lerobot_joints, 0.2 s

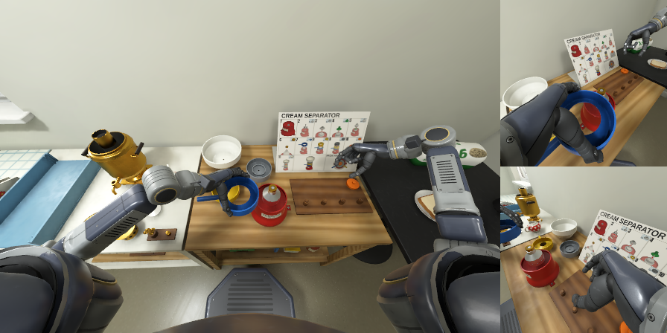R joints 69 60 -59 67 98 -93 -27, 470 -342 233, -30 49 -82, 86 52 0, 32, tips 15 14 124, 15 79 125, 6 44 74, -10 40 66, -21 39 60. L joints 68 52 -96 126 57 -58 46, 365 34 234, -19 -54 -82, -94 34 0, 96, tips 16 22 117, 21 -117 118, 4 -116 120, -12 -112 119, -28 -108 100. Torso joints 599. Base. Head 0 52. Camera 108 0 713, 61 0 -79, 0 -100 0
{"right_j1.pos": 68.8, "right_j2.pos": 59.5, "right_j3.pos": -58.8, "right_j4.pos": 67.4, "right_j5.pos": 97.7, "right_j6.pos": -93.3, "right_j7.pos": -26.8, "right_grip.pos": 34, "right_thumb_x.pos": 14.7, "right_thumb_y.pos": 14.0, "right_thumb_z.pos": 124.0, "right_index_x.pos": 14.9, "right_index_y.pos": 79.0, "right_index_z.pos": 125.1, "right_middle_x.pos": 6.0, "right_middle_y.pos": 43.7, "right_middle_z.pos": 74.0, "right_ring_x.pos": -9.7, "right_ring_y.pos": 40.4, "right_ring_z.pos": 65.9, "right_little_x.pos": -21.4, "right_little_y.pos": 38.8, "right_little_z.pos": 59.7, "left_j1.pos": 67.9, "left_j2.pos": 51.7, "left_j3.pos": -95.9, "left_j4.pos": 126.0, "left_j5.pos": 57.3, "left_j6.pos": -57.9, "left_j7.pos": 46.2, "left_grip.pos": 100, "left_thumb_x.pos": 16.0, "left_thumb_y.pos": 22.1, "left_thumb_z.pos": 117.4, "left_index_x.pos": 21.2, "left_index_y.pos": -117.2, "left_index_z.pos": 117.5, "left_middle_x.pos": 4.1, "left_middle_y.pos": -115.9, "left_middle_z.pos": 119.7, "left_ring_x.pos": -12.3, "left_ring_y.pos": -112.4, "left_ring_z.pos": 118.8, "left_little_x.pos": -28.3, "left_little_y.pos": -108.4, "left_little_z.pos": 99.5, "t1.pos": 598.5, "forward.pos": 0.0, "left.pos": 0.0, "turn_left.pos": 0.0, "pan.pos": -0.1, "tilt.pos": 52.1}

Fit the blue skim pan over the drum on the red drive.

{"right_j1.pos": 68.8, "right_j2.pos": 59.5, "right_j3.pos": -58.8, "right_j4.pos": 67.4, "right_j5.pos": 97.7, "right_j6.pos": -93.3, "right_j7.pos": -26.9, "right_grip.pos": 33, "right_thumb_x.pos": 14.8, "right_thumb_y.pos": 14.1, "right_thumb_z.pos": 124.0, "right_index_x.pos": 14.9, "right_index_y.pos": 79.1, "right_index_z.pos": 125.1, "right_middle_x.pos": 6.1, "right_middle_y.pos": 43.7, "right_middle_z.pos": 74.1, "right_ring_x.pos": -9.8, "right_ring_y.pos": 40.6, "right_ring_z.pos": 65.7, "right_little_x.pos": -21.0, "right_little_y.pos": 39.3, "right_little_z.pos": 59.4, "left_j1.pos": 55.0, "left_j2.pos": 45.5, "left_j3.pos": -92.2, "left_j4.pos": 125.9, "left_j5.pos": 38.1, "left_j6.pos": -64.6, "left_j7.pos": 64.8, "left_grip.pos": 100, "left_thumb_x.pos": 12.5, "left_thumb_y.pos": 15.0, "left_thumb_z.pos": 119.2, "left_index_x.pos": 19.5, "left_index_y.pos": -103.7, "left_index_z.pos": 122.7, "left_middle_x.pos": 5.7, "left_middle_y.pos": -107.7, "left_middle_z.pos": 121.7, "left_ring_x.pos": -11.3, "left_ring_y.pos": -105.7, "left_ring_z.pos": 120.7, "left_little_x.pos": -28.2, "left_little_y.pos": -108.8, "left_little_z.pos": 99.3, "t1.pos": 598.6, "forward.pos": -0.1, "left.pos": -0.2, "turn_left.pos": 0.0, "pan.pos": 0.1, "tilt.pos": 52.1}
